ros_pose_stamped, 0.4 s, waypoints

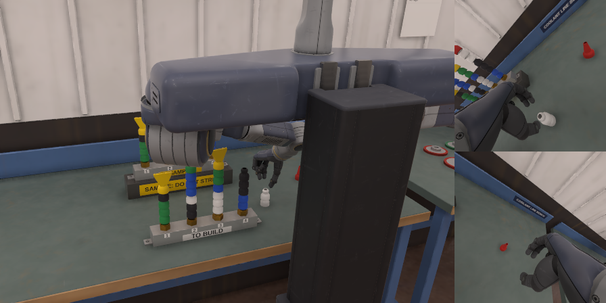R 539 -412 1051, 0 -1 -100, 96 -28 0, 38, tips 15 20 124, 24 73 125, 6 73 125, -10 40 66, -22 39 59. L 511 -183 944, 7 11 -99, -99 -13 -9, 39, tips 15 -20 124, 24 -73 125, 6 -74 125, -10 -41 66, -21 -39 60. Base. Camera -546 363 1555, 86 -33 -40, -35 -94 2
right_pose: {position: {x: 0.5387, y: -0.4120, z: 1.0514}, orientation: {x: 0.800, y: 0.599, z: 0.000, w: 0.003}}
right_gripper: {position: 0.0384}
right_thumb: {thumb_x: 0.0149, thumb_y: 0.0197, thumb_z: 0.1238}
right_index: {index_x: 0.0241, index_y: 0.0728, index_z: 0.1251}
right_middle: {middle_x: 0.0064, middle_y: 0.0734, middle_z: 0.1252}
right_ring: {ring_x: -0.0100, ring_y: 0.0402, ring_z: 0.0658}
right_little: {little_x: -0.0217, little_y: 0.0389, little_z: 0.0591}
left_pose: {position: {x: 0.5114, y: -0.1831, z: 0.9444}, orientation: {x: -0.752, y: 0.656, z: 0.008, w: 0.065}}
left_gripper: {position: 0.0388}
left_thumb: {thumb_x: 0.0146, thumb_y: -0.0198, thumb_z: 0.1241}
left_index: {index_x: 0.0240, index_y: -0.0735, index_z: 0.1254}
left_middle: {middle_x: 0.0061, middle_y: -0.0738, middle_z: 0.1255}
left_ring: {ring_x: -0.0096, ring_y: -0.0405, ring_z: 0.0662}
left_little: {little_x: -0.0210, little_y: -0.0388, little_z: 0.0599}
base: {forward: 0.0000, left: 0.0000, turn_left: 0.000}

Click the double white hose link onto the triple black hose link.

right_pose: {position: {x: 0.5387, y: -0.4118, z: 1.0515}, orientation: {x: 0.800, y: 0.599, z: -0.001, w: 0.003}}
right_thumb: {thumb_x: 0.0148, thumb_y: 0.0198, thumb_z: 0.1238}
right_index: {index_x: 0.0241, index_y: 0.0729, index_z: 0.1251}
right_middle: {middle_x: 0.0064, middle_y: 0.0733, middle_z: 0.1252}
right_ring: {ring_x: -0.0101, ring_y: 0.0403, ring_z: 0.0655}
right_little: {little_x: -0.0212, little_y: 0.0389, little_z: 0.0584}
left_pose: {position: {x: 0.5095, y: -0.1805, z: 0.9204}, orientation: {x: -0.749, y: 0.660, z: 0.005, w: 0.064}}
left_gripper: {position: 0.0291}
left_thumb: {thumb_x: 0.0146, thumb_y: -0.0238, thumb_z: 0.1241}
left_index: {index_x: 0.0240, index_y: -0.0685, index_z: 0.1254}
left_middle: {middle_x: 0.0061, middle_y: -0.0688, middle_z: 0.1255}
left_ring: {ring_x: -0.0097, ring_y: -0.0406, ring_z: 0.0654}
left_little: {little_x: -0.0208, little_y: -0.0387, little_z: 0.0599}
base: {forward: 0.0000, left: -0.0001, turn_left: 0.000}
